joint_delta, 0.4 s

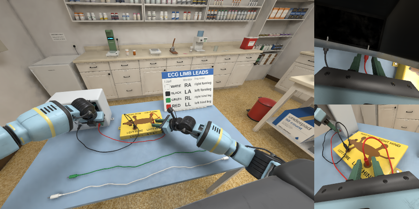R joints 52 37 -48 98 -125 32 -8, 585 -113 69, 62 64 -45, 72 -69 0, 30. L joints 100 29 -97 68 -110 63 -138, 667 233 64, 35 5 -93, -5 -100 -7, 30. Torso joints 464. Base. Camera 161 -20 572, 75 -18 -63, -24 -97 0

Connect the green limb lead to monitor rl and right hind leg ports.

R524612508622543587530500 L537570492672467574667500 B500500500
